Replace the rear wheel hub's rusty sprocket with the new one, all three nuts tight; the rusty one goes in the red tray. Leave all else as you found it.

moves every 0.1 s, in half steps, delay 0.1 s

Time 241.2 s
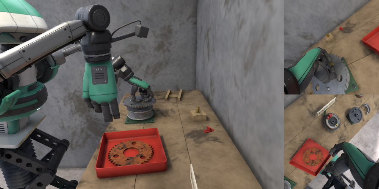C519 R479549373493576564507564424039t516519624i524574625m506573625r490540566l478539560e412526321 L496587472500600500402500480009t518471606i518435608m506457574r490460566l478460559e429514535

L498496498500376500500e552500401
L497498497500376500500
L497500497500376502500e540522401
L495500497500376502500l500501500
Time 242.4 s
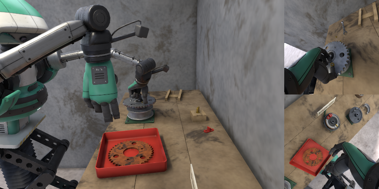C519 R479549373493576564507564424039t516519624i524574625m506573625r490540566l478539560e412526321 L495587471500600500541500409009t518471606i518435608m506457574r490460566l479461560e442523499

hold
L500498500500508500500t500498500i500502500
L500500500500516500500t500495500i500505500
L500500500500516500500
L500500502500512500500i501505500
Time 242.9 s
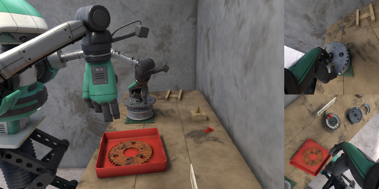C519 R479549373493576564507564424039t516519624i524574625m506573625r490540566l478539560e412526321 L495587471500600500537500407007t518469607i518437608m506457574r490460566l479461560e442522500

L500498502500510500500t500499500i501505500
L498500502500516500500t500503500i501505500
L498500502500536500500t500502499i500501499
L498500502500560500500t500498498i500502498m500500499r500500499l500500499e493472532
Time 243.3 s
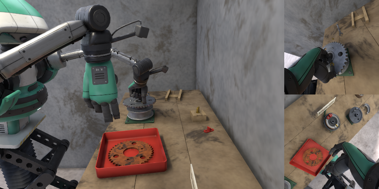C519 R479549373493576564507565424039t516519624i524574625m506573625r490540566l478539560e412526321 L495587471500600500528500404003t517467607i519442609m506457574r490460566l479461560e441521501

L500500502500586500500t501493497i501504497m500500497r500500497l500500498
L500500502500604500500t501492497i501506497l501500497
L500500502500614500500m500500497r500500497l501499497e472464578
L500500502500616502500t501493497i501508496m500500497r500500497
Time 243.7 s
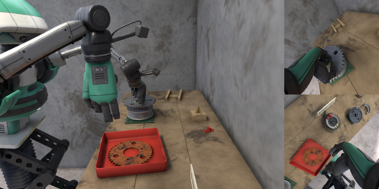C519 R479549373493576564507565424039t516519624i524574625m506573625r490540566l478539560e412526321 L496587471500600500464500407002t518467606i519442608m506457571r490460564l479461557e437513516

L502500500500616502500m500500497r500500497l501500498e460480587
L502502500500616500500m500500497r500500497l500500498
L500502498500616500500e452504588
L500502498500616500500t501493497m500500497r500499497l500500498
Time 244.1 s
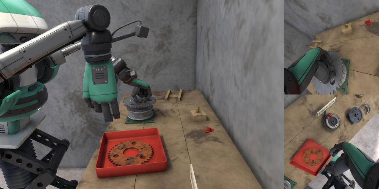C519 R479549373493576564507565424039t516519624i524574625m506573625r490540566l478539560e412526321 L496587472500600500407500463002t517466606i518442608m506457568r490460560l479461554e428512534

L500502498500606500500e457514565
L498502498498596500500i502509496m500500497r500499498l500499498
L497502497498590502500
L499502496498586500500m500499498r499499498
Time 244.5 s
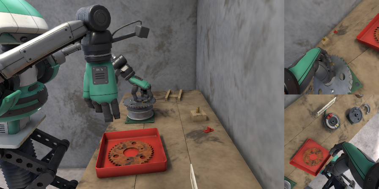C519 R479549373493576564506564424039t516519624i524574625m506573625r490540566l478539560e412526321 L497587471500600500404500526001t517465606i518442608m506457565r490459558l479460553e422514543

L499502496498582500500
L499500496500582500500i501509495m500499499r499499499l500499499e508562508
L499500494500586500500e518586498
L497500497498590500500e529588481
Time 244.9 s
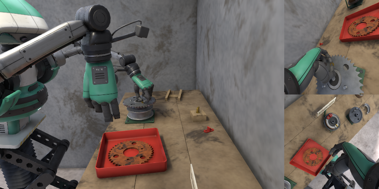C519 R479549373494576564507564424039t516519624i524574625m506573625r490540566l478539560e412526321 L497587471500600501440500580002t517466606i519442608m506455563r490458556l478459551e423527546

L498502498498600502500
L498502498500610502500
L497502497500616500500
L498500498500616500500e560506392
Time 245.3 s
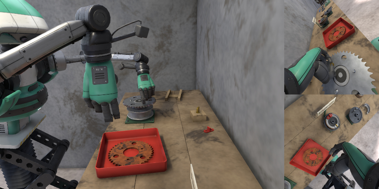C519 R479549373494576564506564424039t516519624i524574625m506573625r490540566l478539560e412526321 L497587471500600500507500600002t517466606i518442608m506455563r490458556l478459551e432537534

L498500498500602500500
L498500498502582500500e537486406
L498500500502548500500
L498500500502520500500
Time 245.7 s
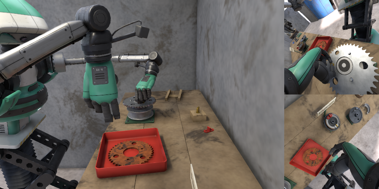C519 R479549373493576564506564424039t516519624i524574625m506573625r490540566l478539560e412526321 L497587471500600499566501575002t517466606i518443608m506455563r490458556l478459551e440536516

hold
hold
hold
L498500502500498500500t501496498i501505497
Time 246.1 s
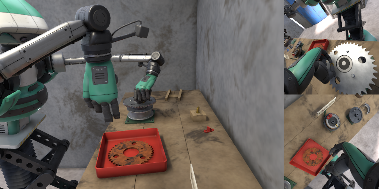C519 R479549373493576564507564424039t516519624i524574625m506573625r490540566l478539560e412526321 L496587471500600500569500572002t517466606i518443608m506455563r490458556l478459551e440536515

L498500502500492500500t500499500i500501500
L500500502500474500500t500501500i500499500
L500500502500450500500t500502500i500498500
L500502502500418500500t501503500i500497500e461500593
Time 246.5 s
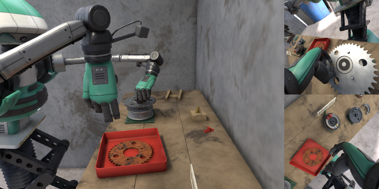C519 R479549373493576564507565424039t516519624i524574625m506573625r490540566l478539560e412526321 L497587471500600500555500583004t517467606i518442608m506455563r490458556l478459551e438536521

L500500502500394500500t500503500i499497500
L498498502498380498500t500503500i499495500m500501504r500501502l500501502e436482610
L498498502498378498500m500500506r500502506l501502505
L498498500498390498500m500500506l500501504e447456565
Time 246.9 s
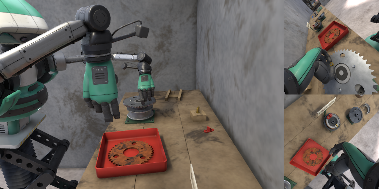C519 R479549373493576564506565424039t516519624i524574625m506573625r490540566l478539560e412527321 L497588471500600501481499598010t517471606i518436608m506456566r490459559l478460553e427533542

L500496498498402498500m500500506
L498496500498410498500m500501505r500500502l500500502
L498500500498414500500r500500502e483448508
L498500500498416500500m500500502e496442491
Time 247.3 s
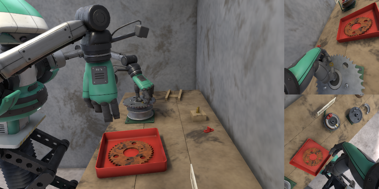C519 R479549373493576564507565424039t516519624i524574625m506573625r490540566l478539560e412526321 L497587471500600500431500572010t517471606i517435608m506457572r490460562l478460556e422526547

L498498500500412500500r500500502l501500502
L498500502500406500500m500500501r500500502
L500498502500398498500m500500501r500500502
L500498500502390500500l500500501e543480437
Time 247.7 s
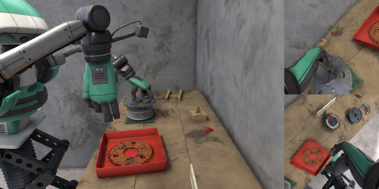C519 R479549373493576564507564424039t516519624i524574625m506573625r490540566l478539560e412527321 L496587472500600499400500509010t517471606i517435608m506457574r490460565l478460558e424516542

L498498498502382500500
L498498500502376500500e555492406
L498500498500374500500
L498498498500376500500e549512395
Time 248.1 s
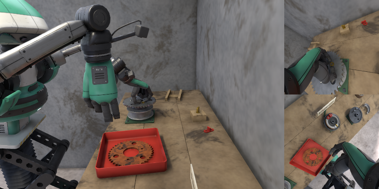C519 R479549373494576564507564424039t516519624i524574625m506573625r490540566l478539560e412526321 L496587471501600499426500433010t517471606i517435608m506457574r490460566l478460559e434514525

L495500497500376502500
L497498497500376502500
L497500495498378502500e526542414
L497502497498396502500e517528427
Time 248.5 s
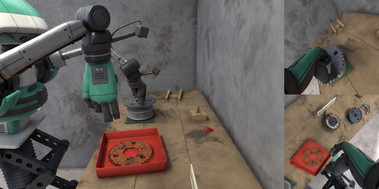C519 R479549373494576564506564424039t516519624i524574625m506573625r490540566l478539560e412526321 L496587471501600499503499400010t517471606i517435608m506457574r490460566l478460559e441521507

L497500497500416502500e509518439
L498500498500450500500
L498498498500480500500
hold
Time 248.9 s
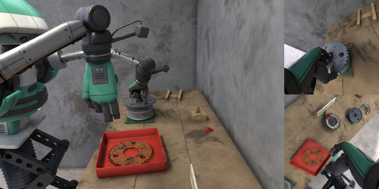C519 R479549373493576564507564424039t516519624i524574625m506573625r490540566l478539560e412527321 L495587471500600500542500409010t517471606i517435608m506457574r490460566l478460559e442523499

hold
L500500500
L500500500500502500500t501495500i501506500
L500500502500506500500
L500498502500510500500i501506500
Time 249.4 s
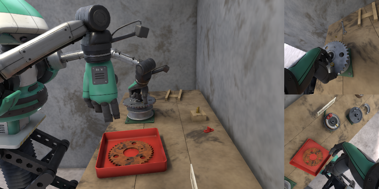C519 R479549373493576564507564424039t516519624i524574625m506573625r490540566l478539560e412527321 L495587471500600500540500408005t518468606i518440608m506457574r490460566l478460559e442523499

L500498500500508500500t500498500i501506500
L498498500500508500500t500503500i501506500
L498500500500510500500t500502499i500502498
L500500500500524500500t500498498i500503497m500500498r500500499l501500499
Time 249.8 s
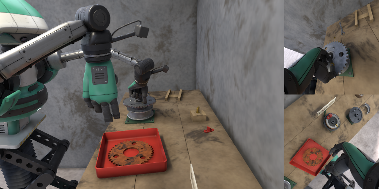C519 R479549373493576564507564424039t516519624i524574625m506573625r490540566l478539560e412527321 L495587471500600500534500406003t518469606i519444609m506457574r490460566l478460559e442522501

L500500500500546500500t501494497i501506495m500500497r500500497l501500497e495476522
L500500500500570500500t500493497m500500497
L500500502500594500500t500493497i501509496m500500497r500500497
L501500504500610500500m500500497r500500497l501499498e477462573
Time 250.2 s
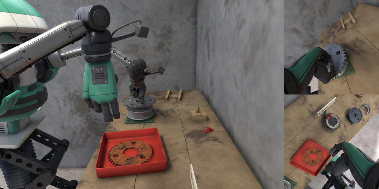C519 R479549373493576564507565424039t516519624i524574625m506573625r490540566l478539560e412526321 L495587471500600500499500400002t518466606i518443608m506457571r490460563l479460556e440518505

L500502502500618500500i502509496m500500497l501499498
L500502502502618502500i502509495m500500497r500500497l500499498e462472588
L500502500500618502500
L500502500500618502500m500500497r500499497l500500498e453496592
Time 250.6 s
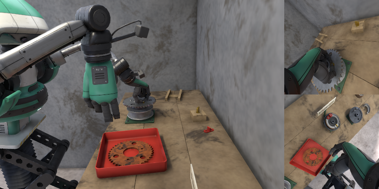C519 R479549373494576564507565424039t516519624i524574625m506573625r490540566l478539560e412526321 L496587472500600500420500441002t518466606i519443608m506456567r490460560l479459554e433511526

L500504498500618500500
L500504498500614500500m500500497r500499498l500499498e451510576
L498504498498606500500
L497504497498598502500
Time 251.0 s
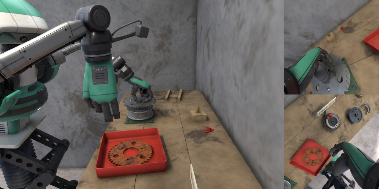C519 R479550373493576564506564424039t516519624i524574625m506573625r490540566l478539560e412527321 L497587472500600500401500516001t517466606i519442608m506456564r490459557l478458552e423513541

L497502497498588500500m500499499r500499499l500500499e482522531
L497502497498582500500
L497502497500580500500
L497502497500584500500r500499499e510582510
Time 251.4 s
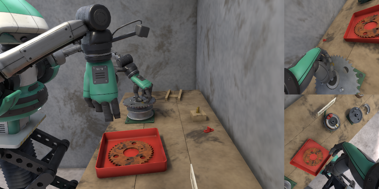C519 R479549373493576564507564424039t516519624i524574625m506573625r490540566l478539560e412526321 L497587471500600501427500569002t517465606i519442609m506456563r490458556l478458551e421519546

L497502497498588500500e520600498
L497502497498594502500
L497502497500604502500
L497502497500614502500
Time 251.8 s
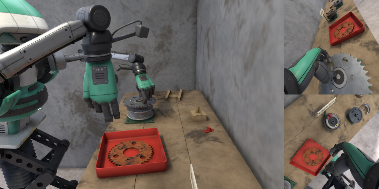C519 R479549373494576564506564424039t516519624i524574625m506573625r490540566l478539560e412527321 L497587471501600501474499597002t517466606i519442609m506456563r490457556l478458551e425532544

L498502498498618502500
L498502498498612502500
L496502499500596502500e547492396
L496500501500570502500
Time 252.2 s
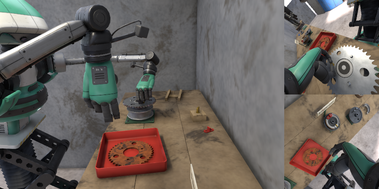C519 R479549373494576564506564424039t516519624i524574625m506573625r490540566l478539560e412526321 L497587471501600499556500583002t517466606i519443608m506456563r490457556l478458551e438537521

L498500500500536502500
hold
hold
hold
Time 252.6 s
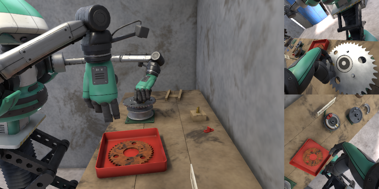C519 R479549373493576564507564424039t516519624i524574625m506573625r490540566l478539560e412527321 L497587470500600499569501573002t517466606i519443608m506456563r490457556l478458551e440536515

L498500502502498500500t501495498i501508496
L498500502502492500500t501498499i501504498
L498500502500474500500t500501500i500499500
L500502502498452500500e480500558
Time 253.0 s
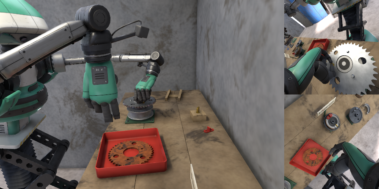C519 R479549373493576564507565424039t516519624i524574625m506573625r490540566l478539560e412527321 L497587471500600500563500577002t517466606i519443608m506456563r490457556l478458551e439536518

L500502502498420500500t500502500i499498500
L500500502500392500500t500503500i499497500
L498498502498378500500t500505500i500495500m500500501r500500501e434484611
L498498502498378498500i499493499m500501505r500503503l500501501
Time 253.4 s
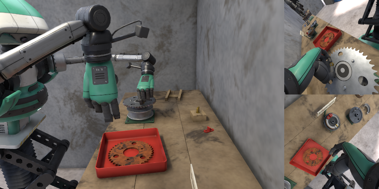C519 R479549373493576564507565424039t516519624i524574625m506573625r490540566l478539560e412527321 L497588471500600501502499600008t517470606i518439608m506456563r490457556l478458551e430535537

L498498500498390498500t501501500i500496499m500502507r500502506l501502505e447454565
L498498500498402498500m500501507r500501504l501501504
L500498500498410498500i500501500m500500506r500500506l501502504
L498498500498414498500l501502503e485448505
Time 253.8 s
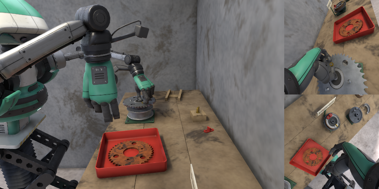C519 R479549373493576564506565424039t516519624i524574625m506573625r490540566l478539560e412527321 L497587471500600501436499577010t518471606i518435607m506457571r490460562l479460555e422526547

L498498500498414500500m500499503r500500504e496444491
L498498500498412500500l500500502
L498502500500406500500e518468469
L500498500500400500500
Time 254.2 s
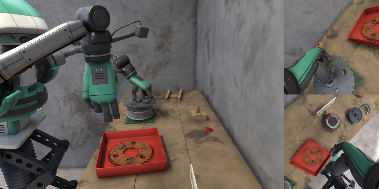C519 R479549373493576564507564424039t516519624i524574625m506573625r490540566l478539560e412527321 L496587471499600500404499527010t518471606i518435608m506456574r490460565l479462558e422517544

L500498502502390500500l500499501e542476438
L498498500502382500500
L498498500502376500500e555488404
L498500498500376500500
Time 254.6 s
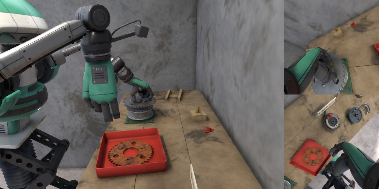C519 R479549373494577564507564424039t516519624i524574625m506573625r490540566l478539560e412526321 L496587472500600499413500450010t518471606i518435608m506456574r490460566l479461559e431513530

L497500497500376500500
L495500497500376502500e542530403
L495500497500376502500
L495500495500378502500
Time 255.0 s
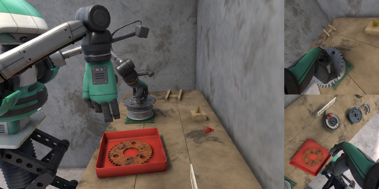C519 R479549373493577564507564424039t516519624i524574625m506573625r490540566l478539560e412527321 L496587472501600499481500402010t518471606i518435608m506456574r490460566l479461559e439518511

L495500495500394502500e516530425
L497500497500416502500e509514437
L500498500500450500500
hold
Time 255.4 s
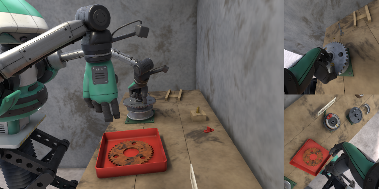C519 R479549373493576564507564424039t516519624i524574625m506573625r490540566l478539560e412526321 L495587471500600500540500408010t518471606i518435608m506456574r490460566l479461559e442523499

hold
hold
hold
L500500500500510500500t500495500i501505500
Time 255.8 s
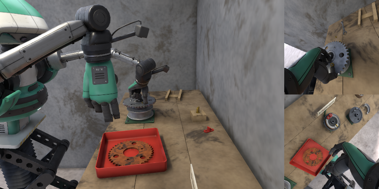C519 R479549373493576564507564424039t516519624i524574625m506573625r490540566l478539560e412526321 L495587471500600500541500409010t518471606i518435608m506456574r490460566l479461559e442523499

L500500500500518500500
L500500500500518500500i501505500
L498500500500510500500i500505500
L498500500500506500500t500503500i500505500
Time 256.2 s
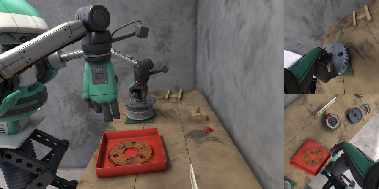C519 R479549373493576564507564424039t516519624i524574625m506573625r490540566l478539560e412526321 L496587471500600500532500405003t518467606i519441608m506456574r490460566l479461559e442522500

L498500500500506500500i500505500
L500500500498510500500t500497499i501503498m500500499
L500500500500516500500t500496498m500500498r500500498l500500499
L500500500500536500500t500494498i501504497m500500497l500500498
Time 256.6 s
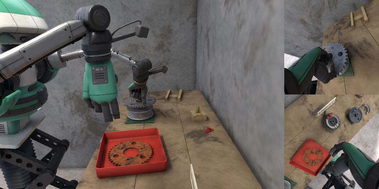C519 R479549373493576564507564424039t516519624i524574625m506573625r490540566l478539560e412526321 L495587471500600500525500403003t518467606i519443608m506456573r490460565l479461559e441521502

L500500502500560500500t500494498i501506497m500500497r500500497e491470533
L500500502500584500500m500500497l501499498
L500500502500600500500i501508496r500499498
L500502502500608502500t500493497i501509496l500499498e474470575
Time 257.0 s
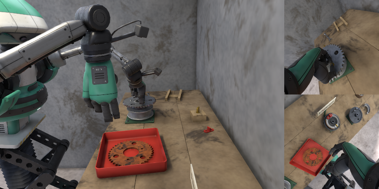C519 R479549373493576564507565424039t516519624i524574625m506573625r490540566l478539560e412526321 L496587471500600500472500404002t518466606i519443608m507456570r490459562l479460556e438515512

L500502502502610502500
L500502500502610500500t501492496i502510495m500500499r499500499e461480584
L500502500500610500500
L500502500498612502500t501490495i502511494m500500498r500500498l501500499e453502586
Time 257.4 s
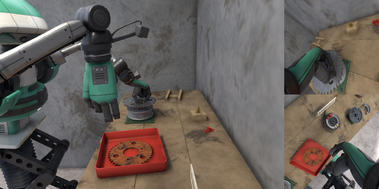C519 R479549373494576564507565424039t516519624i524574625m506573625r490540566l478539560e412526321 L496587472500600500413500451002t518466606i518443608m507456569r490459561l478460555e431511528

L500504498498610502500
L500504498500608500500t501489495i503512493e457516567
L498502498500604500500
L497502497498594500500t501489494i501513492m500500499l500500499
